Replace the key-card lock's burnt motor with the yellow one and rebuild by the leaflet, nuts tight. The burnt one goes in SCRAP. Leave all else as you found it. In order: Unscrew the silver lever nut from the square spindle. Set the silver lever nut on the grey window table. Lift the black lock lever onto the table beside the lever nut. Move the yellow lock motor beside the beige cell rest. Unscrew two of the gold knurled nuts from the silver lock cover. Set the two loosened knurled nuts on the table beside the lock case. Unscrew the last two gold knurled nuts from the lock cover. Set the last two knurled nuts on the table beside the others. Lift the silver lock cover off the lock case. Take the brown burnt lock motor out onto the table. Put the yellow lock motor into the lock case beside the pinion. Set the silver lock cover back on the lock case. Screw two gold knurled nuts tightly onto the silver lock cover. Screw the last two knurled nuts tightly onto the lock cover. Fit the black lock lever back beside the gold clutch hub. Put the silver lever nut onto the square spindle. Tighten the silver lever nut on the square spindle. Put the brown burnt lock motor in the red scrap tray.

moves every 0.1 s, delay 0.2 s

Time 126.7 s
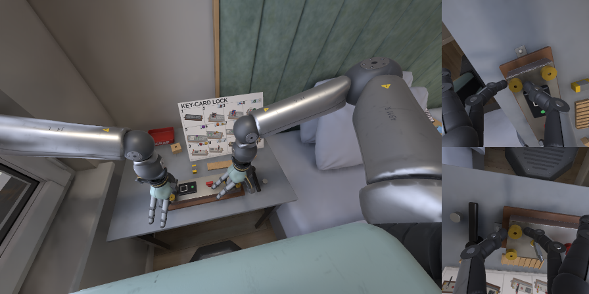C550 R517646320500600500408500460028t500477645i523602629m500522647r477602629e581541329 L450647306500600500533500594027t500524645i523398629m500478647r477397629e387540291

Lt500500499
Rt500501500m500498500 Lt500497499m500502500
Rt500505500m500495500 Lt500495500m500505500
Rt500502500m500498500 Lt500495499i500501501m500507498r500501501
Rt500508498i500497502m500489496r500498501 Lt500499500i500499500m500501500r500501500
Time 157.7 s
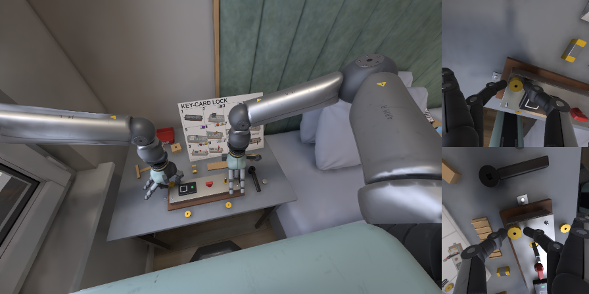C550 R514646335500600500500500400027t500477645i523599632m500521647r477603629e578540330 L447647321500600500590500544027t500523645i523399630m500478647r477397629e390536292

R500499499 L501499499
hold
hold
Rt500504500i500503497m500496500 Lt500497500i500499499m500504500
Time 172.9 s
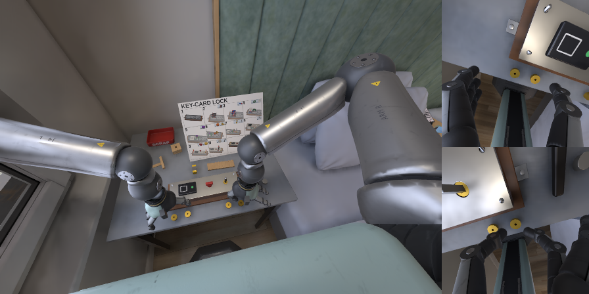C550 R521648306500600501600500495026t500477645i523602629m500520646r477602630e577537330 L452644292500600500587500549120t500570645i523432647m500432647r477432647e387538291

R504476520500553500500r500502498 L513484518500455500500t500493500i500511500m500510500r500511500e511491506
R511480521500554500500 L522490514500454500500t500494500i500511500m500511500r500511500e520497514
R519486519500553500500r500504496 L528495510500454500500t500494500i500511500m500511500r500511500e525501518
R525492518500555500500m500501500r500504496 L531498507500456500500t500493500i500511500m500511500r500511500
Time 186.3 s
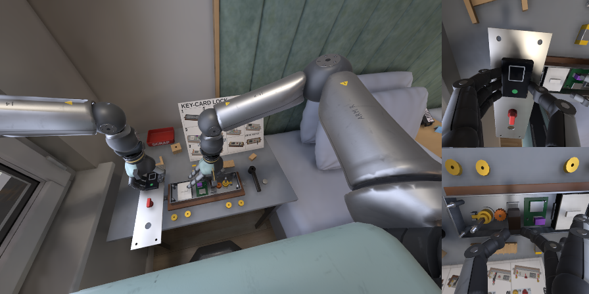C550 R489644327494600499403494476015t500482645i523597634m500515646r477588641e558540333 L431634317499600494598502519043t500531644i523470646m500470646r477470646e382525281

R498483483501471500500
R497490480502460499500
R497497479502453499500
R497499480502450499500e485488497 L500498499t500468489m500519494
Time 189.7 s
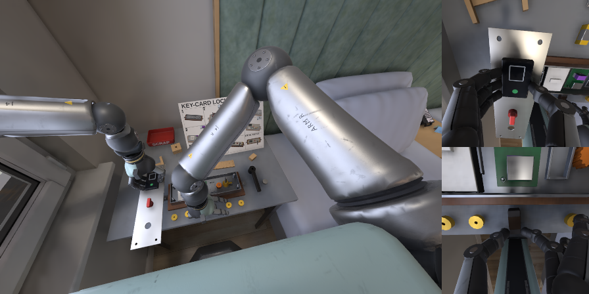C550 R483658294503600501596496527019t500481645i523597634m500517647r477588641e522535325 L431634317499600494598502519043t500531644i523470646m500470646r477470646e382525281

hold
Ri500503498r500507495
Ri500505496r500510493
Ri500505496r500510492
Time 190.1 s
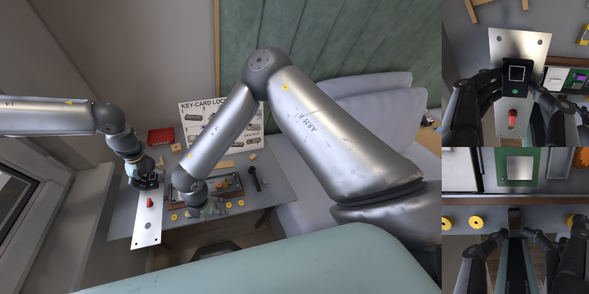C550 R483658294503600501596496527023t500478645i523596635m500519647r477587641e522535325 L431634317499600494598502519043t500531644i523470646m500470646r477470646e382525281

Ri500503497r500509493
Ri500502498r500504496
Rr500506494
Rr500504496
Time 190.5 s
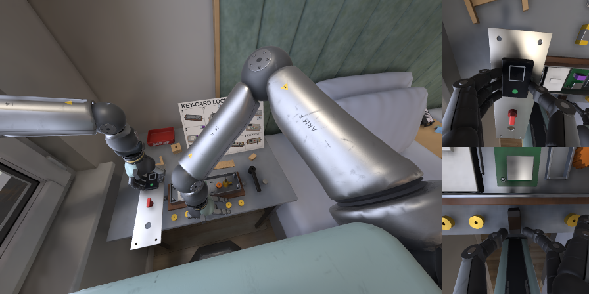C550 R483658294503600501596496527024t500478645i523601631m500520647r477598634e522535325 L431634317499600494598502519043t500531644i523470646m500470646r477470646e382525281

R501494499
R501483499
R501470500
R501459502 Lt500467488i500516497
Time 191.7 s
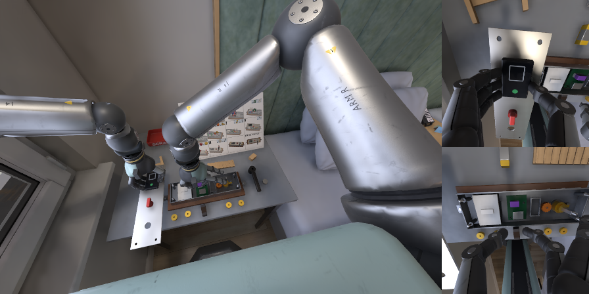C550 R477635316503600501598497519025t500478645i523602629m500520647r477602629e533518323 L431634317499600494598502519043t500531644i523470646m500470646r477470646e382525281

R496500520501546502500
R496500519501548502500
R496500518500548502500e505514506
R496499518500548502500
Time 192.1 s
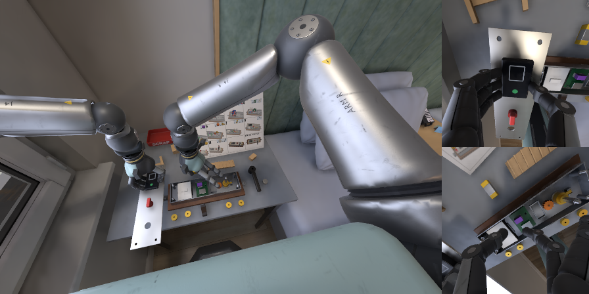C550 R474635327501600500591499458025t500478645i523602629m500520647r477602629e536524326 L431634317499600494598502519043t500531644i523470646m500470646r477470646e382525281

R496499519500548501500
R496500519500547501500
R496500519500547501500
R496499518499547501500
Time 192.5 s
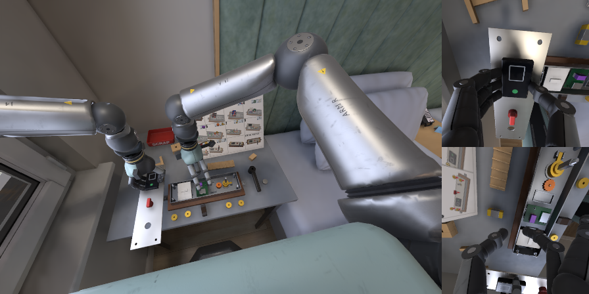C550 R471635335499600500539500408025t500478645i523602629m500520647r477602629e538530329 L431634317499600494598502519043t500531644i523470646m500470646r477470646e382525281

R496499518499548501500
R496499519499548501500e498514502
R496501518499548501500e494508500
R496504517498548501500e492505499
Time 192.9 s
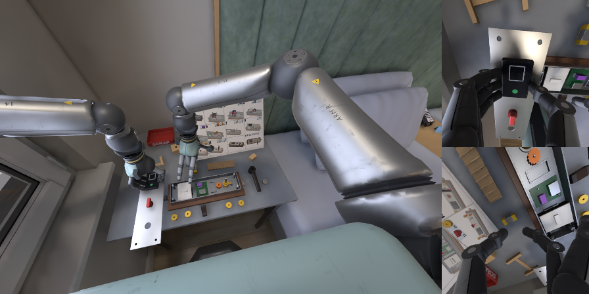C550 R469635344497600499469498405025t500478645i523602629m500520647r477602629e539537331 L431634317499600494598502519043t500531644i523470646m500470646r477470646e382525281

R497508515498547501500
R498513509498547501500
R500518504498539501500
R501521501499521500500
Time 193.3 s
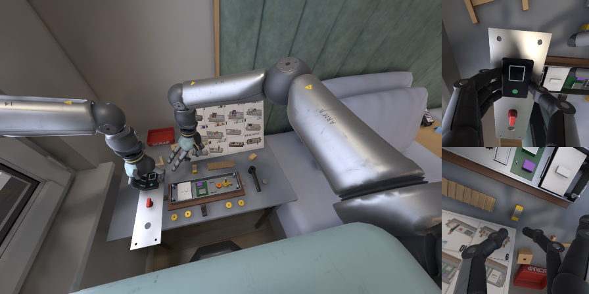C550 R467638351495600498414495449025t500478645i523602629m500520647r477602629e537541331 L431634317499600494598502519043t500531644i523470646m500470646r477470646e382525281

R501516499500508500500
R501507498
L501498499
hold
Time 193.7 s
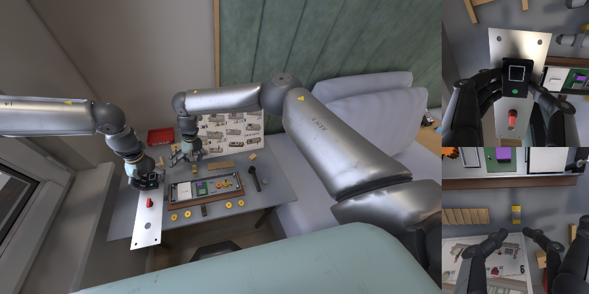C550 R467645352494600498403494477025t500478645i523602629m500520647r477602629e536550331 L431634317499600494598502519043t500531644i523470646m500470646r477470646e382525280

hold
R499507500
R497515500500501500500
R497519500
R497519501501501501500
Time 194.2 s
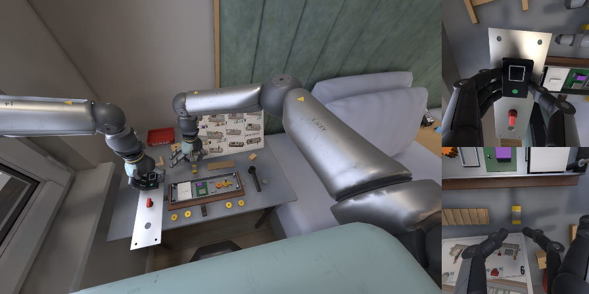C550 R466647352494600498403494476025t500478645i523602629m500520647r477602629e536551331 L431634317499600494598502519043t500531644i523470646m500470646r477470646e382525281

R498515500
R501511499
R501508499500500500500
R501506499
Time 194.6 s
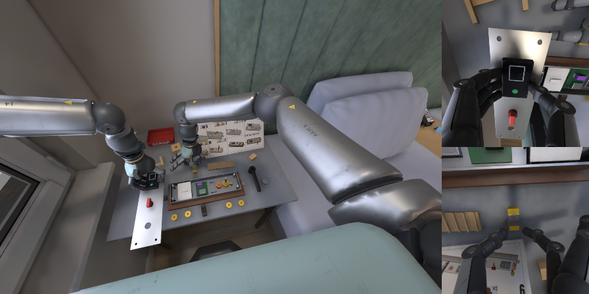C550 R465655353494600499403494478025t500478645i523602629m500520647r477602629e534556330 L431634317499600494598502519043t500531644i523470646m500470646r477470646e382525281

R501503499
hold
hold
hold
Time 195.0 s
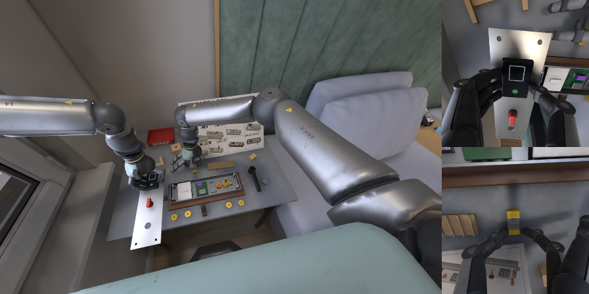C550 R465658353494600499403494478025t500478645i523602629m500520647r477602629e533558330 L431634317499600494598502519043t500531644i523470646m500470646r477470646e382525281

hold
Rt500502500m500498500
Rt500505500m500495500
Rt500505500
Rt500505500m500495500
Rt500503499m500496499
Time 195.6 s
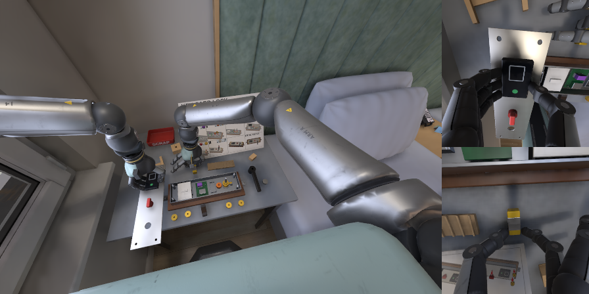C550 R465658353494600499403494478019t500480645i523602629m500517647r477602629e533558330 L431634317499600494598502519043t500531644i523470646m500470646r477470646e382525281

Rt500508497i500496503m500487495r500497503
Rt500513494i500494505m500480490r500495504
Rt500514494i500494505m500478490r500494505
Rt500515494i500494505m500478490r500494505
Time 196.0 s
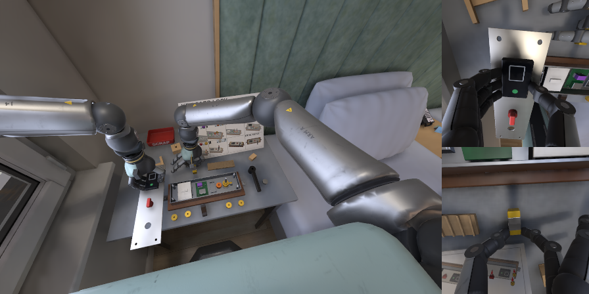C550 R465658353494600499403494478015t500482645i523600631m500515646r477601630e533558330 L431634317499600494598502519043t500531644i523470646m500470646r477470646e382525281

Ri500494505r500494505
Ri500493505r500493505
Ri500493504r500493504
Ri500495503r500493504
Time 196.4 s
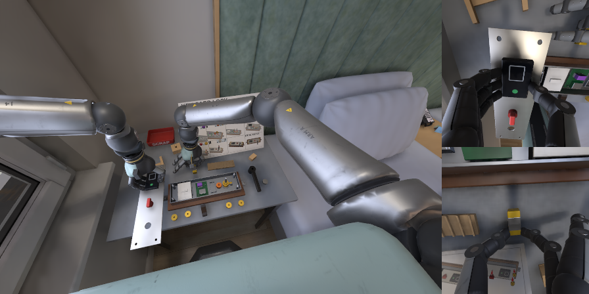C550 R465658353494600499403494478014t500483644i523593637m500515646r477594636e533558330 L431634317499600494598502519043t500531644i523470646m500470646r477470646e382525281

R501498499i500494503r500493504
R501493499i500493504r500493504
R501486499r500493504e500490500
R501479499i500495502r500494503
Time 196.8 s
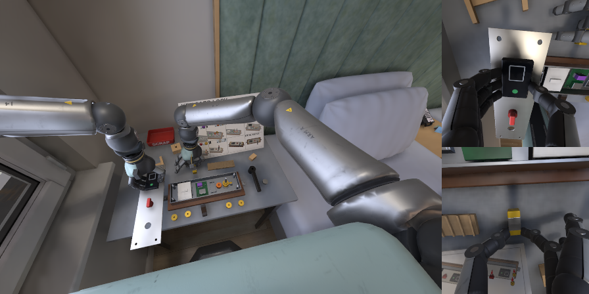C550 R465657353494600499403494478014t500483644i523585642m500515646r477585642e533558330 L431634317499600494598502519043t500531644i523470646m500470646r477470646e382525281

R501477499
R501485499
Ri500498501
hold
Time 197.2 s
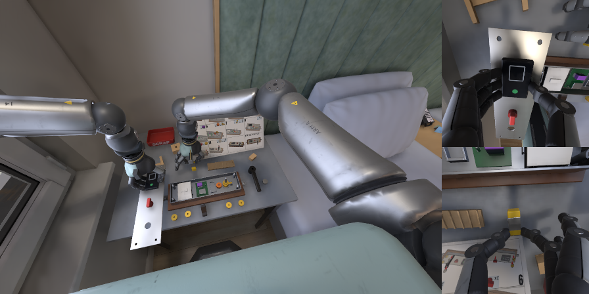C550 R465649353494600499403494478014t500483644i523579644m500515646r477578645e534553331 L431634317499600494598502519043t500531644i523470646m500470646r477470646e382525281

hold
Ri500509495r500509495
Ri500509495
Ri500509495r500509495
Ri500509495r500509495
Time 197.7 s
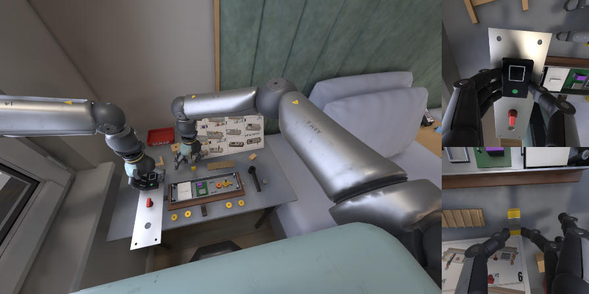C550 R465649353494600499403494478014t500483644i523582643m500515646r477582643e534552331 L431634317499600494598502519043t500531644i523470646m500470646r477470646e382525281

Ri500509495r500509494
Ri500508494r500508494
Ri500508494r500508494
Ri500508494r500508494
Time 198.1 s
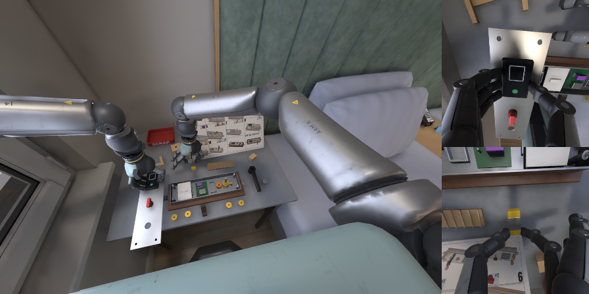C550 R465649353494600499403494478014t500483644i523593637m500515646r477593636e534552331 L431634317499600494598502519043t500531644i523470646m500470646r477470646e382525281

hold
hold
R509491500
R518482499
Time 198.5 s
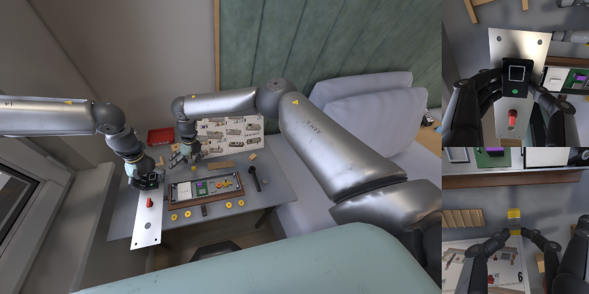C550 R465649353494600499403494478014t500483644i523602630m500515646r477602630e534552331 L431634317499600494598502519043t500531644i523470646m500470646r477470646e382525281

R527474494e526478504
R533473486500501500500e531472503
R534482473500501499500e534480502
R532492463500501499500
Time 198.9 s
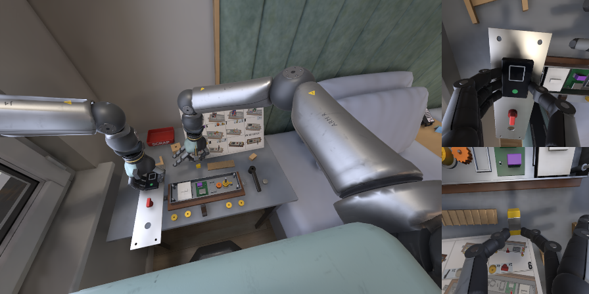C550 R473641351494600499403494478014t500483644i523602630m500515646r477602629e542546332 L431634317499600494598502519043t500531644i523470646m500470646r477470646e382524280

R528499461
R523502465
R514508474500500499500
R506511484
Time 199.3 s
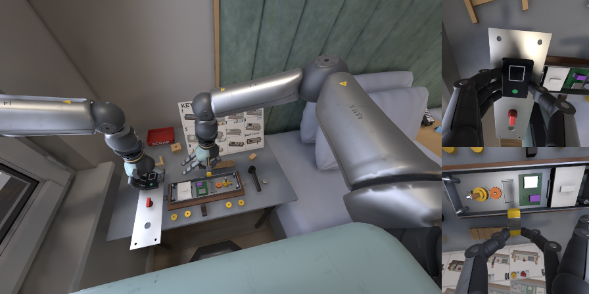C550 R486638336495600499402495479014t500483644i523602630m500515646r477602629e557541333 L431633317499600494598502519043t500531644i523470646m500470646r477470646e381524281

R502508492
R501502497
hold
hold
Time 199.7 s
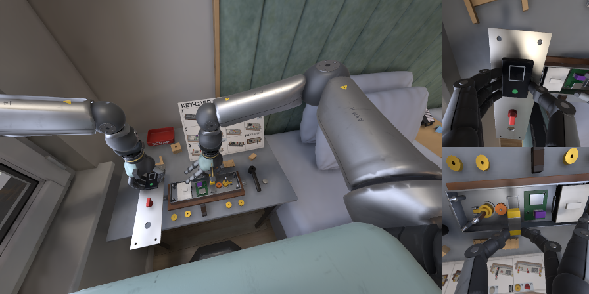C550 R489642330496600500402496479014t500483644i523602630m500515646r477602629e559543333 L431633317499600494598502519043t500531644i523470646m500470646r477470646e382524281

R500503495505501497500
R500508491510501495500e473492499
R499510490511500494500e468487498
R500508492509500495500e471492497 Li500517496m500520493r500519494
R501509494506501497500
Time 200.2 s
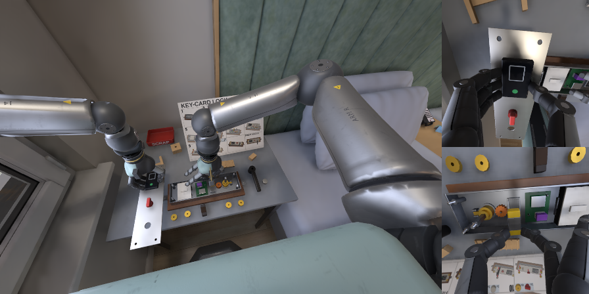C550 R488644328500600506402501480014t500483644i523602630m500515646r477602629e554542333 L431634317499600494598502519043t500531644i523470646m500470646r477470646e381524280

R501508498
R501507499
R501506499
R501503498500499502500
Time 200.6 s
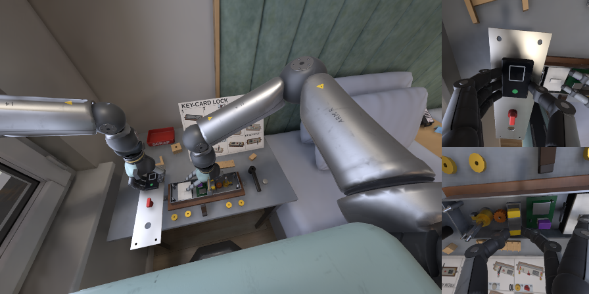C550 R489648327505599516402508482014t500483644i523602630m500515646r477602629e546542332 L431634317499600494598502519043t500531644i523470646m500470646r477470646e382525281

R501501498499499505500
R502501498498499507500
R503502499496499507500e525512502
R503503500494500505500
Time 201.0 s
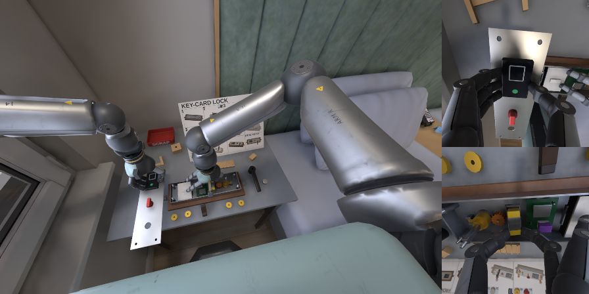C550 R489650326502599515402505480014t500483644i523602630m500515646r477602629e548543333 L431634317499600494598502519043t500531644i523470646m500470646r477470646e382525281

R502503501492500503500
R501503501492500501500
R501503501492500499500
hold
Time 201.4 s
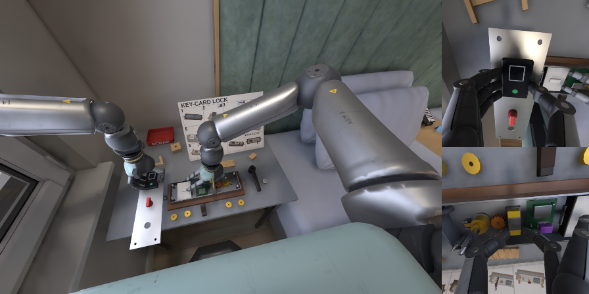C550 R489651326494600506402495480014t500483644i523602630m500515646r477602629e557546333 L431633317499600494598502519043t500531644i523470646m500470646r477470646e381524280

R501500500
hold
hold
Rt500507498i500501499m500489496r500501499
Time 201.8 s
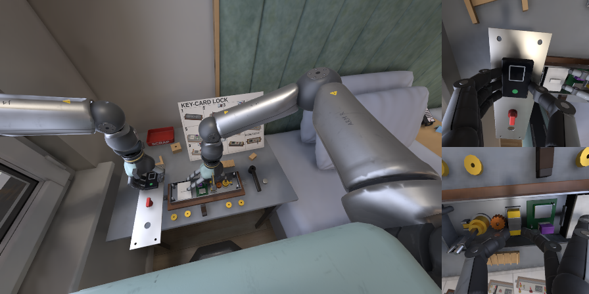C550 R489652327495600499402495480014t500483644i523602630m500515646r477602629e558547333 L431633317499600494598502519043t500531644i523470646m500470646r477470646e382524280

Rt500499500i500501500m500499500r500501500
Ri500499500m500501500r500499500
Ri500500501r500500501
Rt500500499i500499501r500499501
Rt500499500i500498502m500501500r500498502
